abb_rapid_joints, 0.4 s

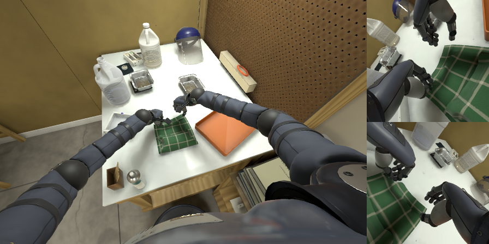R joints 50 28 -68 67 52 -40 10, 641 -140 935, 0 0 -100, 87 49 0, 35, tips 15 22 125, 21 72 126, 4 72 126, -13 72 122, -28 74 109. L joints 45 9 -68 61 27 -45 31, 612 -11 906, 0 0 -100, -90 43 0, 0, tips 15 -43 122, 21 -56 125, 4 -53 124, -13 -51 121, -28 -53 110. Torso joints 900. Base. Head -15 55. Camera 120 -19 1601, 55 -15 -82, -26 -97 0
T_ROB_R: MoveAbsJ [49.7,28.1,-68.4,66.6,51.6,-40.2,9.6], vmax, fine, tool0;
T_ROB_R: g_MoveTo 34.9;
T_ROB_R: Set_thumb [14.8,22.2,124.5];
T_ROB_R: Set_index [21.1,72.2,126.0];
T_ROB_R: Set_middle [3.7,71.9,125.6];
T_ROB_R: Set_ring [-12.6,72.1,121.7];
T_ROB_R: Set_little [-27.7,74.2,109.3];
T_ROB_L: MoveAbsJ [45.3,9.4,-67.9,61.1,27.4,-45.2,30.6], vmax, fine, tool0;
T_ROB_L: g_MoveTo 0.0;
T_ROB_L: Set_thumb [15.4,-43.5,122.2];
T_ROB_L: Set_index [21.5,-55.9,125.0];
T_ROB_L: Set_middle [4.5,-52.9,124.1];
T_ROB_L: Set_ring [-12.6,-51.0,121.4];
T_ROB_L: Set_little [-28.0,-52.7,109.6];
Set_torso [900.3];
Set_base [0.0,0.0,0.0];
Set_head [-15.0,55.0];

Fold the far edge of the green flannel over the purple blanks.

T_ROB_R: MoveAbsJ [49.9,29.7,-67.6,70.5,49.3,-42.9,13.5], vmax, fine, tool0;
T_ROB_R: g_MoveTo 47.0;
T_ROB_R: Set_thumb [15.0,13.9,124.7];
T_ROB_R: Set_index [20.9,79.4,125.5];
T_ROB_R: Set_middle [3.7,79.3,125.6];
T_ROB_R: Set_ring [-12.6,79.9,121.7];
T_ROB_R: Set_little [-27.8,81.8,109.3];
T_ROB_L: MoveAbsJ [44.9,11.3,-67.4,67.0,26.4,-48.9,32.5], vmax, fine, tool0;
T_ROB_L: Set_thumb [16.4,-54.5,118.2];
T_ROB_L: Set_index [20.4,-46.0,122.3];
T_ROB_L: Set_middle [4.5,-51.6,123.5];
T_ROB_L: Set_ring [-12.6,-50.2,121.4];
T_ROB_L: Set_little [-28.0,-52.4,109.6];
Set_base [-0.2,0.0,0.0];
